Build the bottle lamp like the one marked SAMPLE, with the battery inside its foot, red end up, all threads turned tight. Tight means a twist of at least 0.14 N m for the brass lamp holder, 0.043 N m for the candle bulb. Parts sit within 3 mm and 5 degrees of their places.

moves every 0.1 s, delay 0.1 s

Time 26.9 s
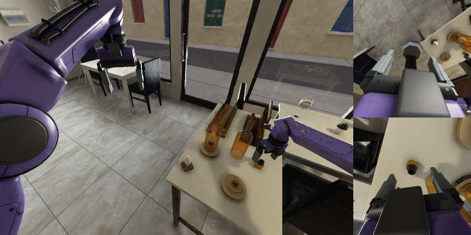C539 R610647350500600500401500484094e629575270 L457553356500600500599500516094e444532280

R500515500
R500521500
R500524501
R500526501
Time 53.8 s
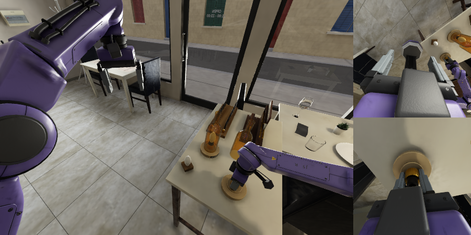C539 R567655322500600500561500579045e629577270 L457553356500600500599500516094e443532279

R500499500500427500500
R500499500500424500500
R500500500500423500500
R500500500500423499500
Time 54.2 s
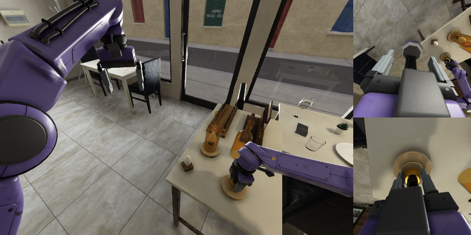C539 R567654322500600500496500600047e629576270 L457553356500600500599500516094e443532280

R500500500500423500500e500501501
R500500500500423500500
R499500500500423500500
R500500500500423500500
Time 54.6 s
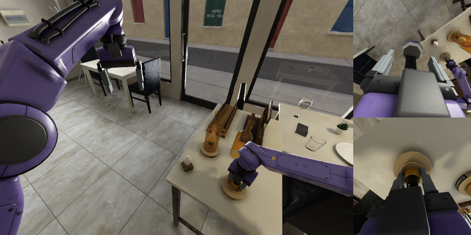C539 R567654322500600500425500566047e629576270 L456553356500600500599500517094e444532280

R500500500500423500500
R500500500500423500500
R500500500500423500500
R499499500500423500500
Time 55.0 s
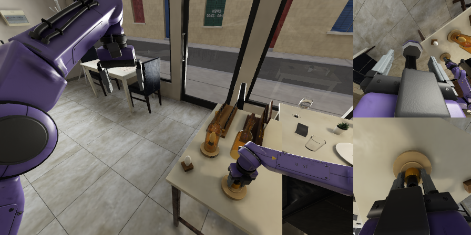C539 R567654322500600500400500491047e628576270 L457553356500600500599500517094e444532280

R500500499500423500500
R500500499500423500500
R500500500500423500500
R500500500500423500500
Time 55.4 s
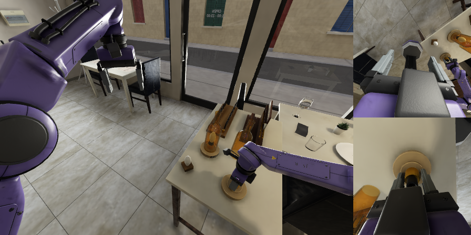C539 R567654322500600500437500422047e628575271 L457553356500600500599500516094e444532280

R500499500500427500500
R500500500500446500500
R500500500500471500460
R500500500500508500460
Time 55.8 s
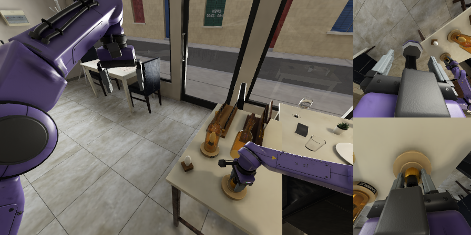C539 R567654322500600500509500400047e628575271 L457553356500600500599500516094e444532280

R500500500500540500462
R500500500500562500500
R500500500500572500500
R500500500500575500500
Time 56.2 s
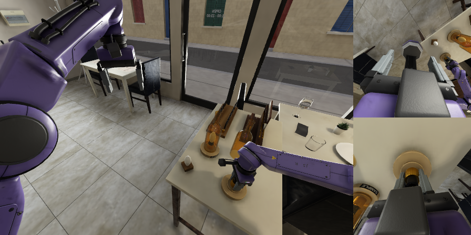C539 R567654322500600500487500401036e628575271 L457553356500600500599500516094e444532280

R500500500500576500500
R500500500500577500500
R500500500500577500500
R500500500500577500500
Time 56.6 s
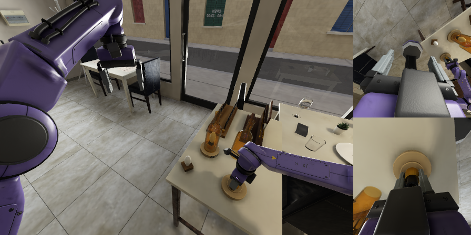C539 R567654322500600500420500439036e628575271 L457553356500600500599500516094e444532280

R500500500500577500500
R500500500500577500500
R500500500500577500500
R499500500500577500500
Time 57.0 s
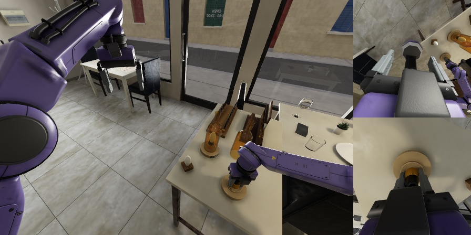C539 R567654322500600500401500516036e628575271 L457553356500600500599500516094e444532280

R499500500500577500500
R499500500500577500500
R499500500500575500500
R499500500500568500500
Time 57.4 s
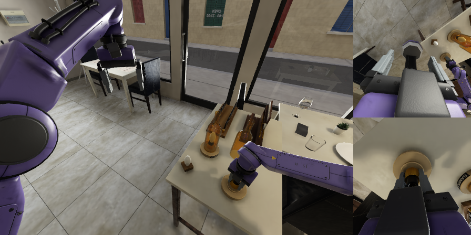C539 R567655323500600500443500582036e628576271 L456553356500600500599500516094e443532280

R499501500500558500500
R499501500500546500500
R499501500500536500500
R499501500500528500500
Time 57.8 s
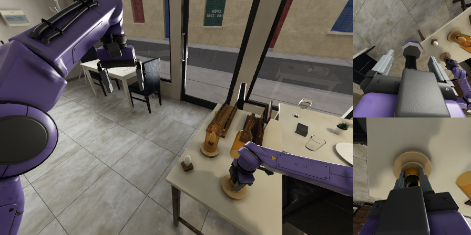C539 R567655323500600500505500600036e628576271 L456553356500600500599500516094e443532280

R499501500500522500500
R499501500500515500500
hold
hold
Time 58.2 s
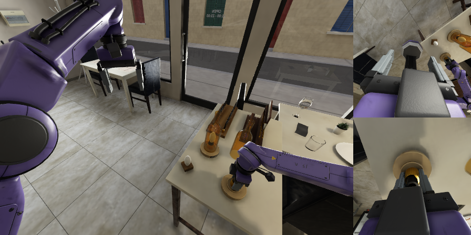C539 R567655323500600500531500595036e628576271 L457553356500600500599500516094e443532280

hold
hold
R500500500500500500500
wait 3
R500501500500500500513
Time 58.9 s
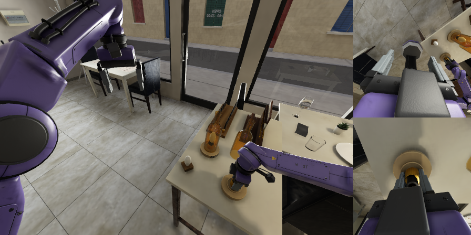C539 R567655322500600500533500594036e629576270 L457553356500600500599500516094e444532280

R500499500500499500540
R500489500500492500540
R500475500500483500518
R499462500500472500500
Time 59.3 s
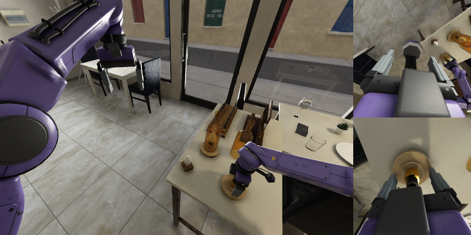C539 R567654322500600500532500595089e629576270 L457553356500600500599500516094e444532280

R497455501500463500500
R487456506500458499500
R476462513500455499500
R461475521500454499500
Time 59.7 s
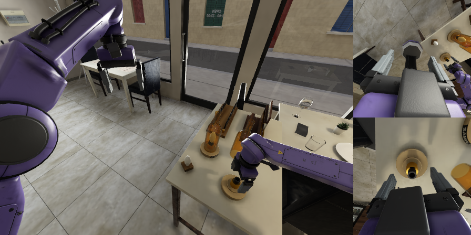C539 R566642323500600500499500600094e629575269 L457553356500600500599500516094e443532280

R448486528500454500500
R439495532499454500500
R434499535500454501500
R431501536500454501500
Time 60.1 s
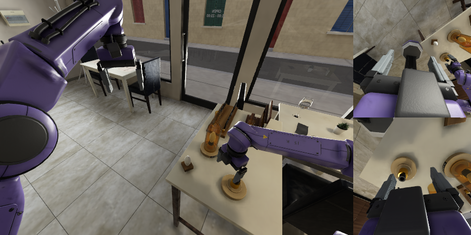C539 R553636330501600500453501588094e620564283 L457553356500600500599500516094e443532280

R430501536500454501500
R430501536500455501500
R432501535500456501500
R439501531500460501500
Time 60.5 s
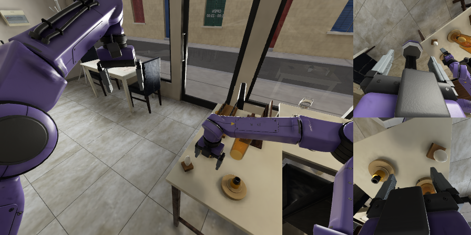C539 R533636341501600499417501556094e602557301 L457553356500600500599500516094e444532280

R450501525500467501500
R467501516501478501500
R483501509501488501500
hold
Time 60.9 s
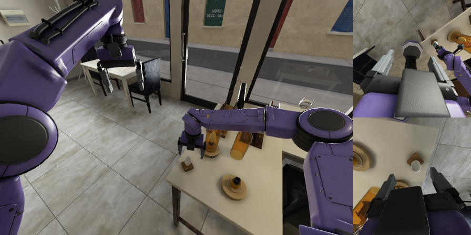C539 R516636349501600499402501521094e585557309 L457553356500600500599500516094e444532279

hold
hold
hold
R499507500
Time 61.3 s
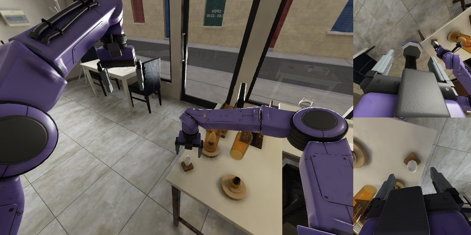C539 R514636350501600500401501517094e584557310 L457553356500600500599500516094e443532280

R500513500
R500520500
R500523500
R500524500
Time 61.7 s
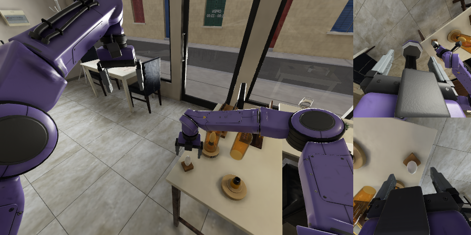C539 R514639350500600500401500517094e584558310 L457553356500600500599500516094e444532280

R500524500
R500524500
R500524500
R500524500
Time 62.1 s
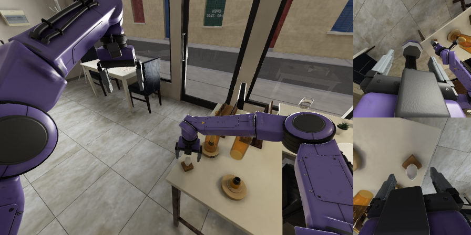C539 R514646350501600500401501517094e583562312 L457553356500600500599500516094e444532280

R500522500
R500516500
hold
hold
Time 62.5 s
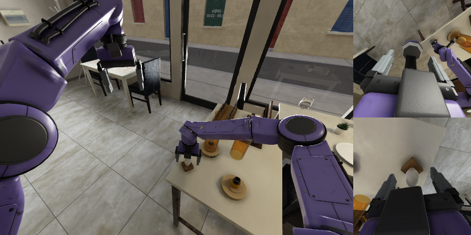C539 R514653350501600500401501517094e582565313 L457553356500600500599500516094e444532280

hold
hold
R500500499500500501460
R500500499500500501460
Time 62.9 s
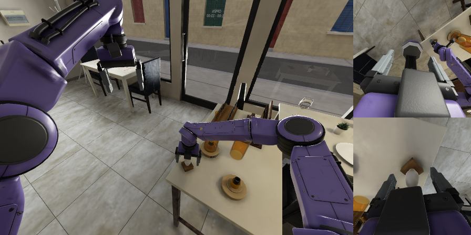C539 R514654350501600500401500517094e581566313 L457553356500600500599500516094e444532280

R500500499500500501460
R501499500500500500476
hold
R500498500500498500500
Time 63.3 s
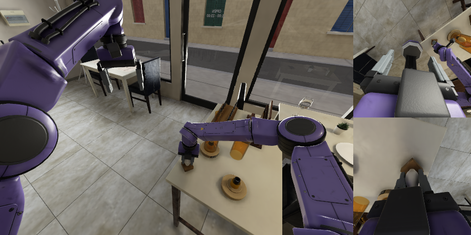C539 R514654350500600500401500517033e582566313 L457553356500600500599500516094e444532280

R500490500500489500500
R500480499500477500496
R501469499500460500500
R504463498500447500500
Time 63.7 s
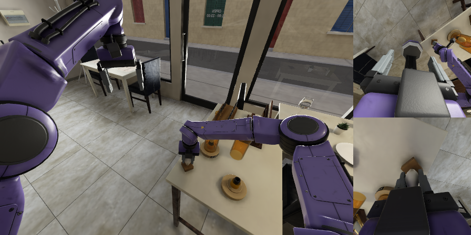C539 R515651350500600500400500504033e582565312 L457553356500600500599500516094e444532280

R511463493500437500500
R521466489500433500500
R533473482500431500500
R543480477500430500500
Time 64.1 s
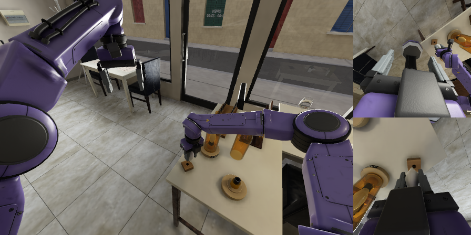C539 R518640348500600500417500444033e586558309 L457553356500600500599500516094e444532280

R550485473500430499500
R553488471500430499500
R555489470500430499500
R555489470499430499500
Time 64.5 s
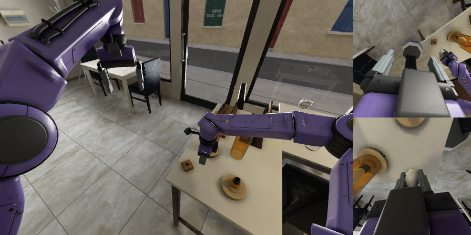C539 R533635341500600501476501403033e600554301 L457553356500600500599500516094e443532280

R555489470499430499500
R555489470499430499500
R554489470500429499500
R552489471500429499500
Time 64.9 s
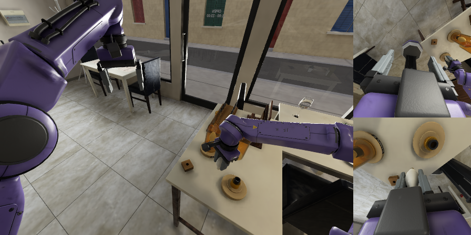C539 R550631332499600501547501412033e615555287 L457553356500600500599500516094e444532280

R546492474500429499500
R538497478499432499500
R527506484499441499500
R517514490499453499500
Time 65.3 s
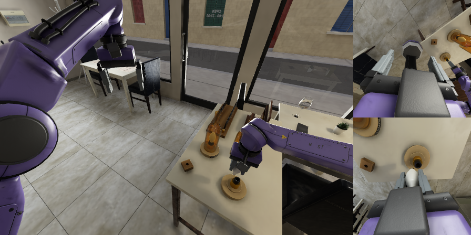C539 R564629324499600501594501466033e627565271 L456553356500600500599500516094e443532280

R509514495500469499500
hold
hold
hold
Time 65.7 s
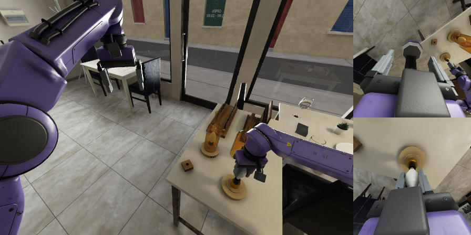C539 R567633322499600500600501500033e630572267 L457553356500600500599500516094e443532280

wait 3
R500501500
R501502500
R501504500
R500505500
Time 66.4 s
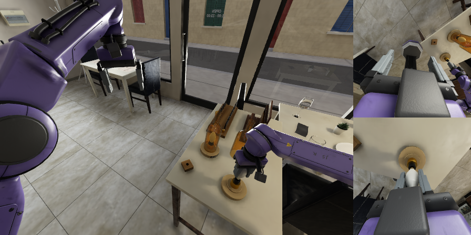C539 R567633322500600500600500501033e630572266 L457553356500600500599500516094e444532280

R500506500500500499500
R500507500
R500507500
R500507500
